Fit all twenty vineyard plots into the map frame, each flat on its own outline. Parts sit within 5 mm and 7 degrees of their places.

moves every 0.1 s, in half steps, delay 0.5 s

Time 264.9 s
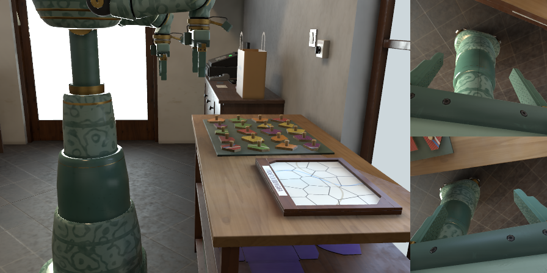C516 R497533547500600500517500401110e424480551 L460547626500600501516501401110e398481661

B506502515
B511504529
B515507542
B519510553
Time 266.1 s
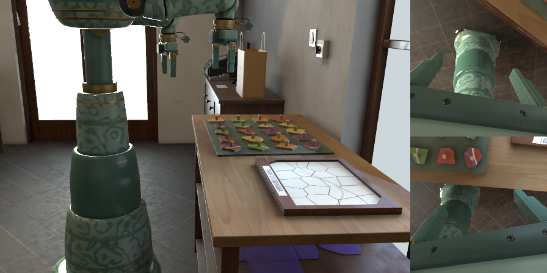C516 R518533583500600501541501409110e445480564 L463547650500600501540501408110e396481669

B518509549
B514506537
B509503524
B504501510
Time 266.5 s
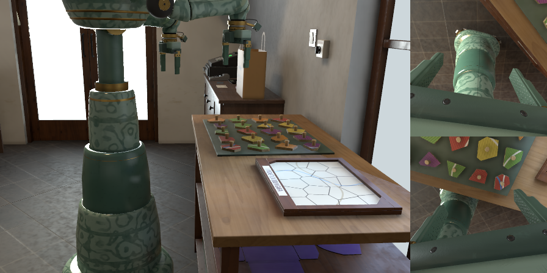C516 R530533620499600500560501420110e463480585 L462547673500600500559500419110e391481676

hold
hold
hold
hold
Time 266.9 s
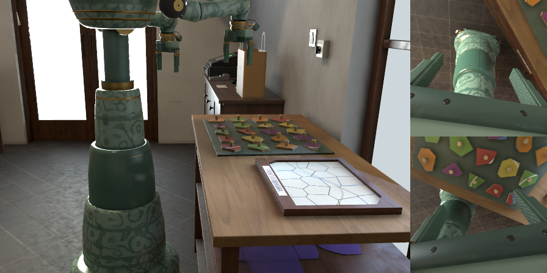C516 R533533643499600500570501428110e472480601 L458547687500600500569500428110e388481680

hold
L499500510500496500500
L497500523500492500500
L491500544500484500500
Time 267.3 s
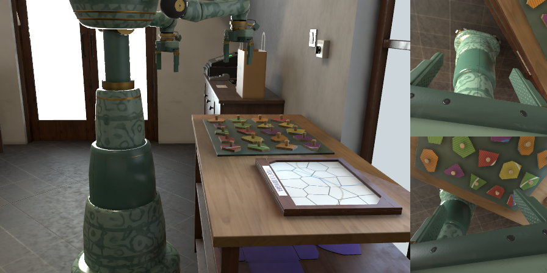C516 R533533643499600500570501429110e473480603 L458547687500600501570501428110e387481681

L483500567500476500500
L473500589500468500500
L465500600500464500500
L456498605500460500500
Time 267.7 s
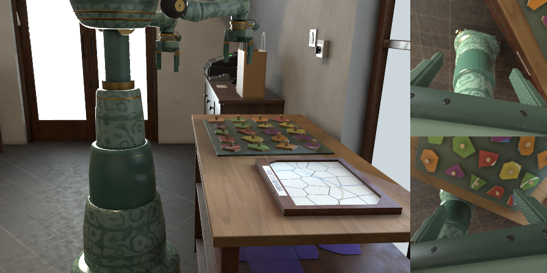C516 R533533644499600500570501429110e473480603 L458547688500600500571501430110e387481681

L450498602500460500500e473496538
L443500597500460500500
L437500591501462502500
L438500577501466502500
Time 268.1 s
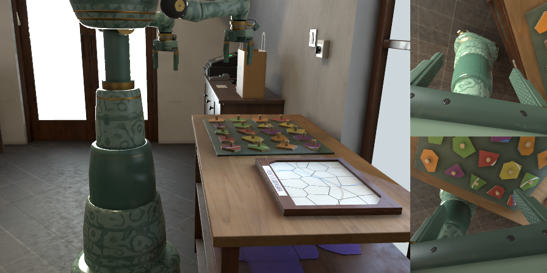C516 R533533644499600500570501429110e473480603 L454547703500600500583500444110e385481685

L446500558500472500500
L462500538500480500500
L474500524503488501500
L488500511503494501500
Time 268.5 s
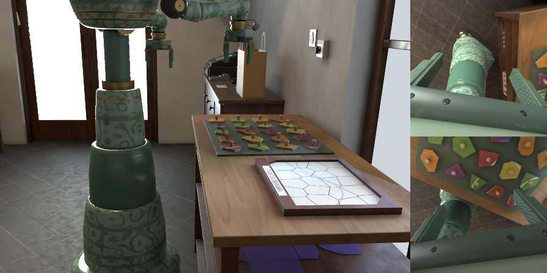C516 R533533644499600500570501429110e473480603 L443547725500600500596500471110e380480692

L497500502500498500500
hold
hold
L500498500
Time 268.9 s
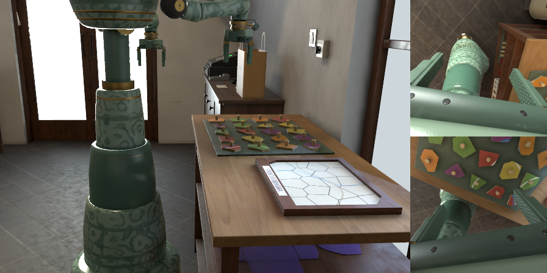C516 R533533644499600500570501429110e473480603 L433547736499600500599501489110e375479696

hold
R500502500 L500502500
R500510500e500510500 L500510500e501510497
R500520500e500522500 L499520498e505524493
R499530498e499534498 L499532498e506538487
R499540498e500540500 L500540500e507544489
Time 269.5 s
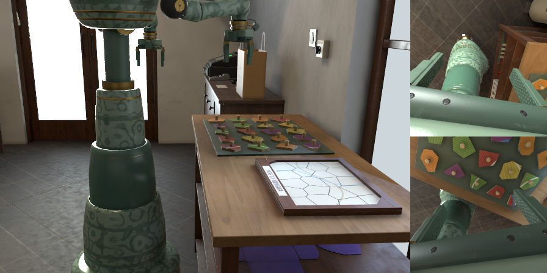C516 R533533644499600500570501429110e473480603 L432547737499600500600501490110e374479696

R500550500e498544501 L500550500e508546491
R500554500e498544504 L500554500e508546491
R500548500e499542503 L500548500e507546492
R500544500e498542501 L500542500e505544493
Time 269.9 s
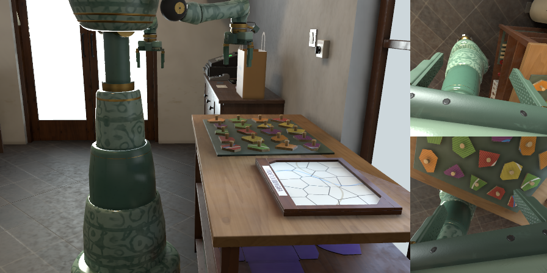C516 R533536644499600500570501429110e473482603 L432550737499600500600501490110e375481696

R500542500e500542500 L499542498e505544493
R499538498e500542500 L499540498e505544493
R499540498e500544500 L500542500e505544493
R500544500e500544500 L500542500e506544494
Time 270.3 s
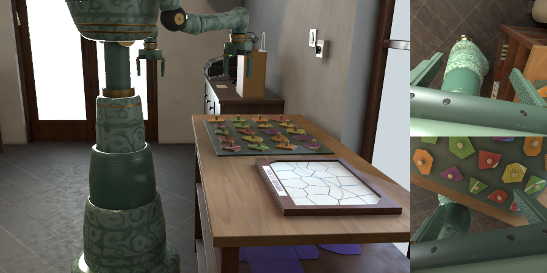C516 R533546644499600500570501429110e473491604 L432561737499600500600501490110e376491693

R500542500e502544499 L500540500e505544493
R500540500e500544500 L500540500e505544493
R499542498e500544500 L500542500e505544493
R500544500e500544500 L499544498e505544493
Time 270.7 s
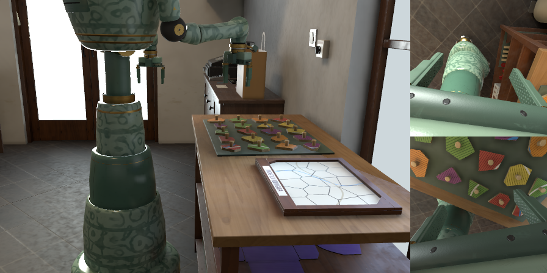C516 R533555643499600500570501429110e473500604 L432569737499600500600501490110e377500692

R500542500e500544500 L499542498e505544493
R500540500e500542500 L500540500e507544492
R499540498e500544500 L500542500e507544492
R500542500e500544500 L499544498e508544491
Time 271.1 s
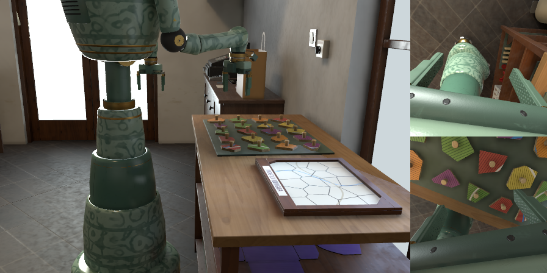C516 R533564644499600500570501429110e473509604 L432578737499600500600501490110e379509691

R500542500e502544499 L499542498e508544491
R500540500e502544499 L500540500e510544490
R500534500e501544497 L500534500e513544486
R500526500e502540496 L500526500e513542483
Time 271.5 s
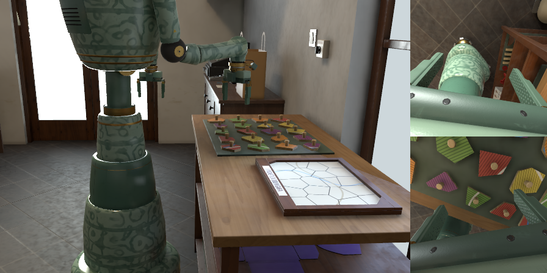C516 R533573644499600500570501429110e473518604 L432587737499600500600501490110e380519689

R500516500e502526496 L500516500e514526485
Le512508489
hold
hold
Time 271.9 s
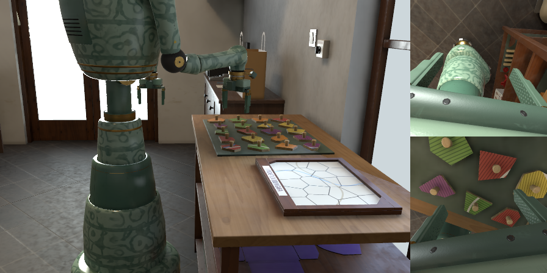C516 R533582643499600500570501429110e473527604 L432596737499600500600501490110e381528687

hold
L500500500
R499500510
R499504535501498502500e511496519
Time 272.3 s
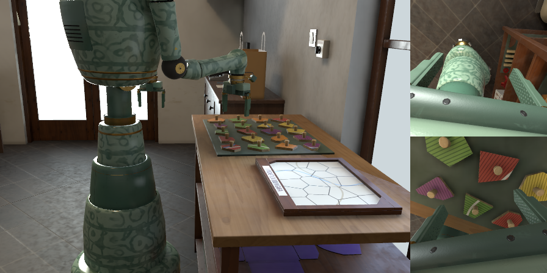C516 R533585644499600500570501429110e473533603 L432599737499600500600501490110e384534684

R499508572502496503500e526490538
R499508607502496503500e537480557
R498504626503494501500e542472570
R497498624501494497500e543466572
R497492608e539466565
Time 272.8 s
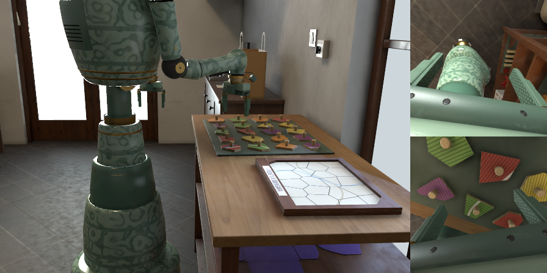C516 R533585645499600500570501429110e473533604 L432599737499600500600501490110e384534684

R498490582498496497500e531470551
R500492548e518480531
R502496520e507490512
R500498504502500499500
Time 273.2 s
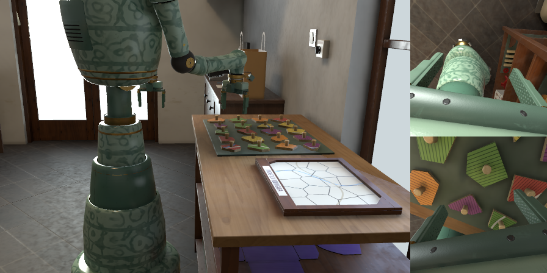C516 R533586667498600501573502432110e480529615 L432599737499600500600501490110e384534684

hold
hold
hold
hold
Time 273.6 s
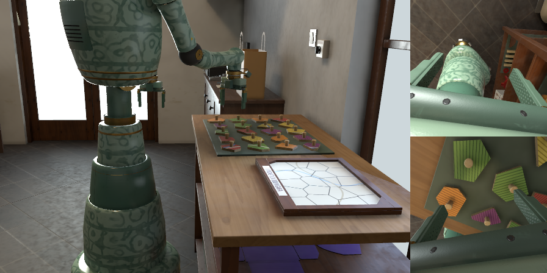C516 R533585682500600499575500434110e487523626 L432599737499600500600501490110e384534684

L499504498
Re501512497 L499510498e500510500
Re501520495 L499516498e500518500
R499498498e503526494 L500518500e500522500
Re506526494 L500520500e500524500
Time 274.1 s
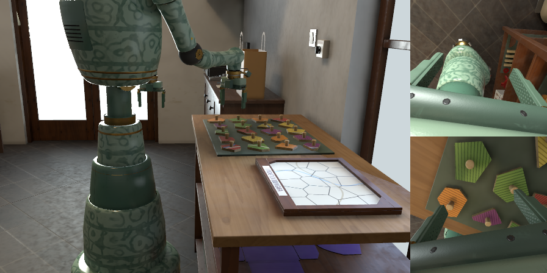C516 R533585682500600500575500434110e487522626 L432599737499600500600501490110e385534684

Re506530494 L500526500e500528500
Re509532495 L500530500e500532500
Re510534494 L500532500e502534499
Re513538495 L500534500e502538499
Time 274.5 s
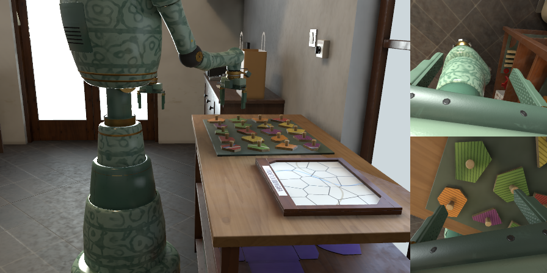C516 R533585682500600500575500434110e487524626 L432602737499600500600501490110e384536684

Re515540494 L499538498e500540500
R500498500e519540494 L499542498e500542500
Re522538494 L498542501e500542500
Re524540493 L500544500e500542500
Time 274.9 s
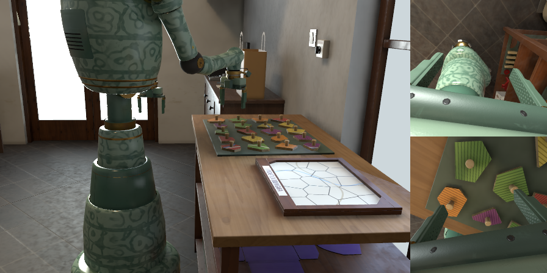C516 R532585682500600500575500434110e488531624 L432607737499600500600501490110e384541684

Re527538494 L500544500e500544500
Re531536494 L499546498e500544500
Re533534493 L499546498e499544503
Re535532494 L500546500e499544503
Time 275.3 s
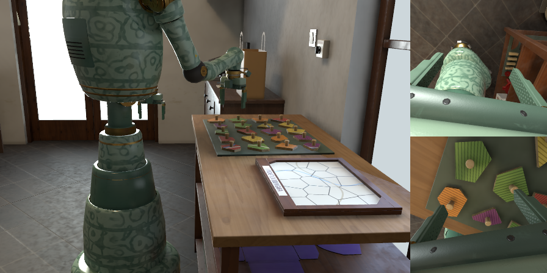C516 R533585682500600500575500433110e491539623 L432616737499600500600501490110e384549684

Re538530494 L498544501e501544502
Re542528492 L500542500e502544499
Re544526493 L499542498e502544499
Re549522493 L500540500e500544500
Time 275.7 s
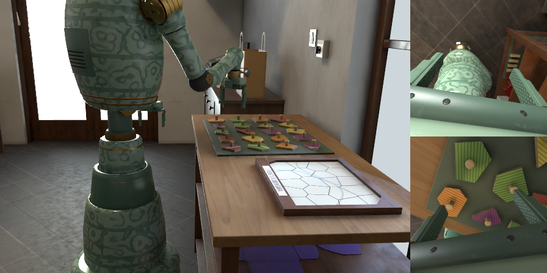C516 R533585682500600500575500433110e497547621 L432626736499600500600501490110e384559684

R501498502e556516489 L500538500e500544500
R501498502e562510488 L500536500e502544499
R500500500e560508489 L500534500e502544496
Re552506491 L500530500e502540499
